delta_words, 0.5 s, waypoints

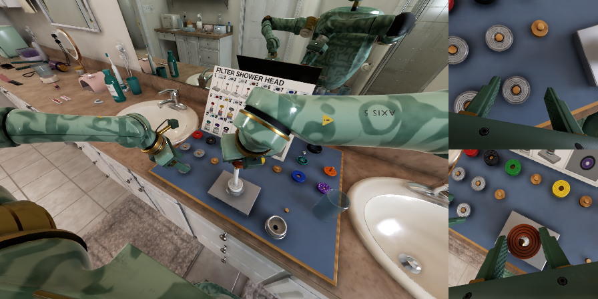R 44 302 270, -7 88 47, 99 0 15, 45. L -152 426 359, 42 88 22, 49 -1 -87, 64. Base. Camera 493, 0 71 71, 100 0 0

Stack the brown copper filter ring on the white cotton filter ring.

R left 8 down 7 near 4 tipaway 0 close 4 L right 0 B500500500
